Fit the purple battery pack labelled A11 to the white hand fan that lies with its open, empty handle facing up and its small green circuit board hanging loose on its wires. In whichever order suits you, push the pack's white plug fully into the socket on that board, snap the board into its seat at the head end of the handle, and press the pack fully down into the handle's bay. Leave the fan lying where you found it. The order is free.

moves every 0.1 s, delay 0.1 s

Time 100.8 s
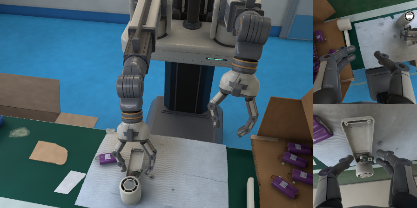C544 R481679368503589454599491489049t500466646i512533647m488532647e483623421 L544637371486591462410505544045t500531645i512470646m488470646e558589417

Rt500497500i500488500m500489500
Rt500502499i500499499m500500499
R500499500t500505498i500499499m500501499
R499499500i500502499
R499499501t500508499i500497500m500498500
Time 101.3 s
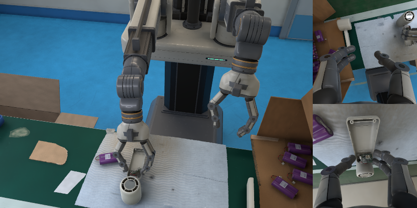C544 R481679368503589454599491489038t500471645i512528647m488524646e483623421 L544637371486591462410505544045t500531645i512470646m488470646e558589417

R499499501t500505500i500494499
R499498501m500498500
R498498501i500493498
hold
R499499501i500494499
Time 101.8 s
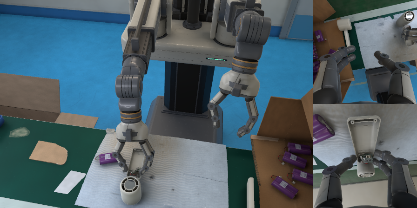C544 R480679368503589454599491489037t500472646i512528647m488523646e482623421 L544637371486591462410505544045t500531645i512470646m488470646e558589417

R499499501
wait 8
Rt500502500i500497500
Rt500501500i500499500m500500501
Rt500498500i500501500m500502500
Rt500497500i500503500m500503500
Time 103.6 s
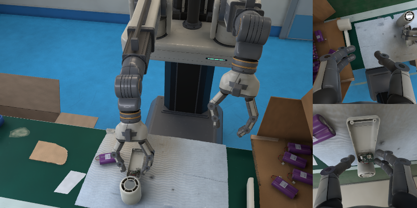C544 R480679368503589454599491489048t500467646i512534647m488530647e482624422 L544637371486591462410505544045t500531645i512470646m488470646e558589417

Rt500500499
hold
R500498501
R500497501
hold
R500495501
R500493501
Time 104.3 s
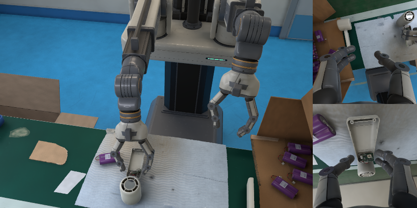C544 R480679369503589454599491489049t500466645i512533647m488532647e482623422 L544637371486591462410505544045t500531645i512470646m488470646e558589417

R500491501
R500490500
R500489500
R500490501
R501493501
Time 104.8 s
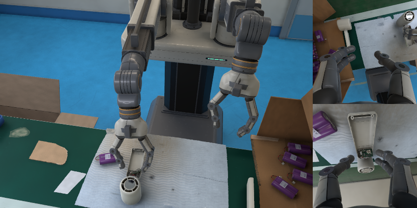C544 R480675368503589454599491489049t500466645i512533647m488532647e482620421 L544637371486591462410505544045t500531645i512470646m488470646e558589417

R501495501
R500496501
hold
hold
hold
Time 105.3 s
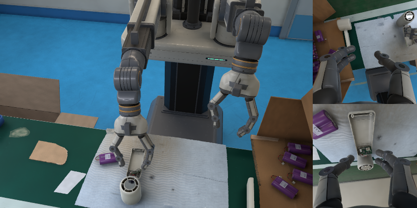C544 R480673369503589454599491489049t500466645i512533647m488532647e482618422 L544637371486591462410505544045t500531645i512470646m488470646e558589417

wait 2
R502499500499505499500t500508501i500491500m500491500
R503499501499510498500t500511501i500488500m500489500
R505499501499515498500t500505500i500496500m500497500
R506499502500518498500t500509497i500492498m500493498
R506499502500519497500t500504500i500497500m500497500
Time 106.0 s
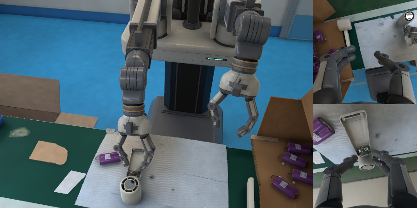C544 R481673369498588453597489476033t500474646i512524647m488524647e485619422 L544637371486591462410505544045t500531645i512470646m488470646e558589417

R506499501499519497500t500511497i500491498m500492498
R505500501499519497500t500519493i500485495m500485495
R505501501499519498500t500499501i500500501m500500501
R505501501499519498500t500493503i500505502m500504502
R506502501499518497500i500508503
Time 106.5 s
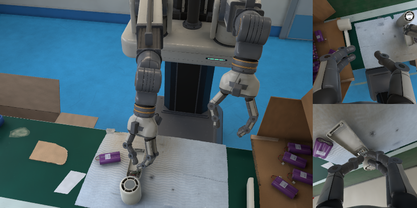C544 R483673369486588455582485445006t500490641i512513644m488513644e493619422 L544637371486591462410505544045t500531645i512470646m488470646e558589417

R505502501499518497500
R505502501500517498500
R504501501500514498500
R503501501499511498500
R502500501499508499500
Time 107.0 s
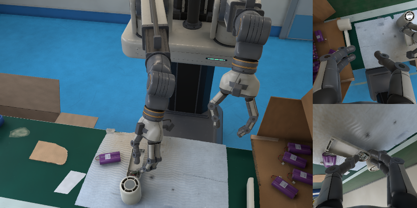C544 R486675369476589460559481421025t500479646i512520647m488521647e499620419 L544637371486591462410505544045t500531645i512470646m488470646e558589417

R502500501500505499500
R501499500
R500499500500501500500
R500498501
hold
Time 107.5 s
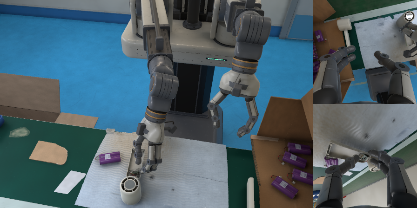C544 R486675369474589462553480418025t500479646i512520647m488521647e501621418 L544637371486591462410505544045t500531645i512470646m488470646e558589417

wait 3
R498503500
R497507499500499500500
R497507498
R498504499
hold
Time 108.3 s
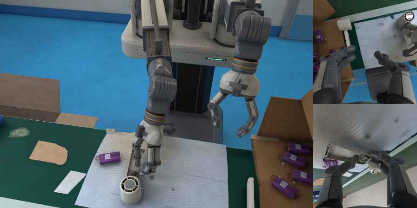C544 R486678369474589462554480418025t500479646i512520647m488521647e500623417 L544637371486591462410505544045t500531645i512470646m488470646e558589417

hold
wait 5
R499499500t500505500i500495500m500495500
hold
Rt500505500i500495500m500495500
Rt500502499i500498499m500498499
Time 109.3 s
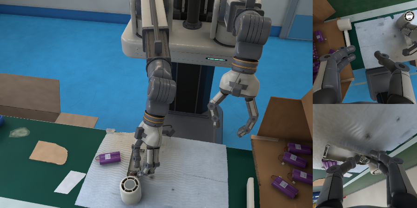C544 R485679368475589462554480418019t500482646i512518647m488518647e500623417 L544637371486591462410505544045t500531645i512470646m488470646e558589417

Rt500503499i500498499m500498499
Rt500504499i500498499m500497499
hold
hold
Rt500502499i500499500
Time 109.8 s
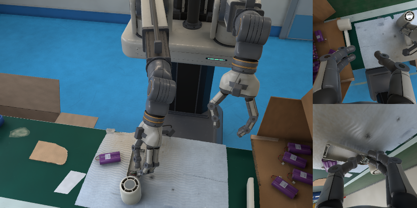C544 R485679368475589462554480418014t500485645i512514646m488516646e500623417 L544637371486591462410505544045t500531645i512470646m488470646e558589417

hold
hold
R499497500501502500500
R499496500501504501500
R500496499502506501500
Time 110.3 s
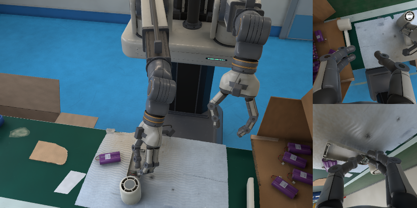C544 R485678368474589462553480418013t500485645i512513646m488516646e500623416 L544637371486591462410505544045t500531645i512470646m488470646e558589417

R500497499503508501500
R500498499503509502500
R499499499503509502500
R499500499503508501500t500499500
R500501499503507501500t500501500
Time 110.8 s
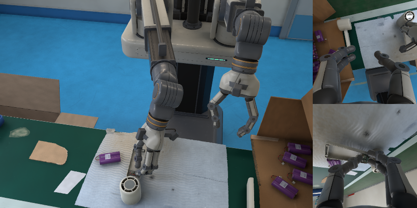C544 R484678368467590471541486410010t500486644i512513646m488514646e503622411 L544637371486591462410505544045t500531645i512470646m488470646e558589417

hold
hold
Ri500499500
hold
Rm500499500
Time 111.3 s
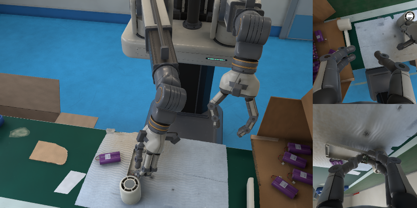C544 R484678367464590476536489407010t500487644i512513646m488514646e504622407 L544637371486591462410505544045t500531645i512470646m488470646e558589417

hold
hold
hold
hold
R499500500
hold
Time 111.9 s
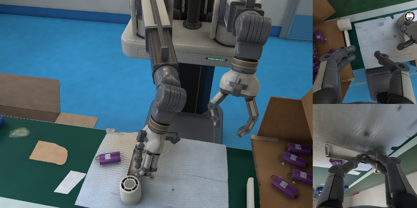C544 R484678367465590475536489407010t500486644i512513646m488513646e504622408 L544637371486591462410505544045t500531645i512470646m488470646e558589417

hold
hold
Rt500496501i500504501m500505501
Rt500487501i500513501m500513501
Rt500481501i500519501m500519501
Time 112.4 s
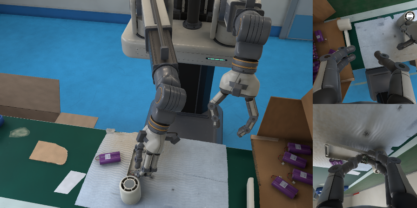C544 R484678367465590475536489407013t500485645i512515646m488514646e504622407 L544637371486591462410505544045t500531645i512470646m488470646e558589417

Rt500484500i500516500m500519501
Rt500490500m500517501
Rm500513500
Rm500510500
hold
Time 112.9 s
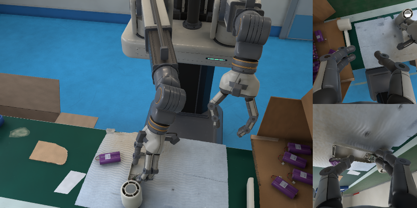C544 R484679367464590475536489407050t500467646i512532647m488535646e504622407 L544637371486591462410505544045t500531645i512470646m488470646e558589417

Rm500504500
R500498501m500503500
R501493502500496500500m500502500
R502489503500492501500m500501500
R501488504500487501500m500497500
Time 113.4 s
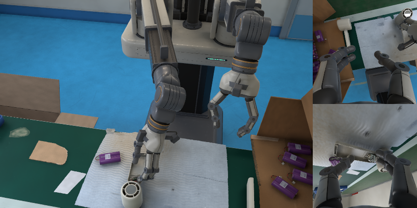C544 R484677367465590474539489409052t500466646i512532647m488538646e504622408 L544637371486591462410505544045t500531645i512470646m488470646e558589417

R499491503500483501500m500495500
R498492503499481501500
R497493502499480501500
R497495502500480501500
R497497501500481501500
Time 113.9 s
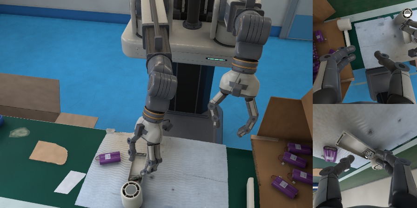C544 R484673368473589465564489423050t500466646i512533647m488534646e500619415 L544637371486591462410505544045t500531645i512470646m488470646e558589417

R497498501499481501500
R496498501499481501500
R497499502500481501500
R496499501500481501500
R497499501500481500500
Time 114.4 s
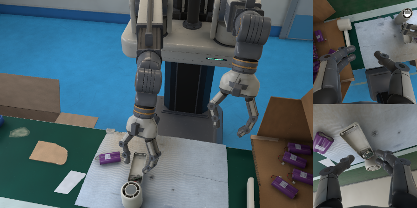C544 R483673368485589457586490450050t500466646i512533647m488533646e493619420 L544637371486591462410505544045t500531645i512470646m488470646e558589417

R497499501500483500500
R497498501499485501500
R498498501499488501500
R498499501500492500500
R499499501500495500500
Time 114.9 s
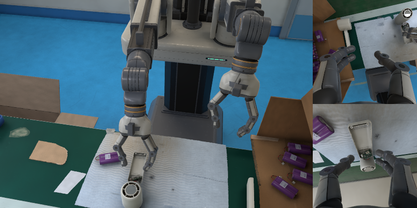C544 R482673368498589454597491479050t500466646i512533647m488533646e486619422 L544637371486591462410505544045t500531645i512470646m488470646e558589417

hold
R500499501500499500500
hold
hold
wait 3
R506498490500499500500
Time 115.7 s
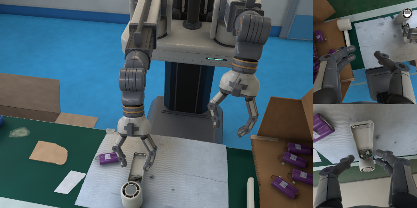C544 R481673368500589454598491482050t500466646i512533647m488533646e484619422 L544637371486591462410505544045t500531645i512470646m488470646e558589417

R512498480500498500500
R514499477500498500500
R513500481
R509500486500499500500
R506500490
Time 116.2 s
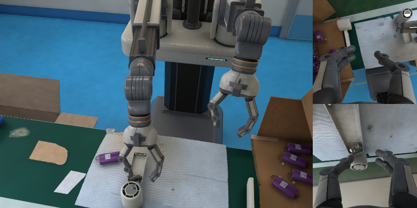C544 R486673360501589454598491485050t500466646i512533647m488533646e488619413 L544637371486591462410505544045t500531645i512470646m488470646e558589417

R503500495499499500500
hold
hold
R500498501
hold
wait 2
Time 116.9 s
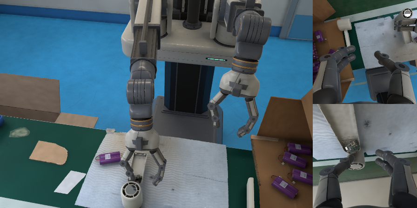C544 R488674357501589454599491486050t500466646i512533647m488533646e489619410 L544637371486591462410505544045t500531645i512470646m488470646e558589417

hold
R501501500
R501503500
R500503500
R500502501
R500502501
R500501502
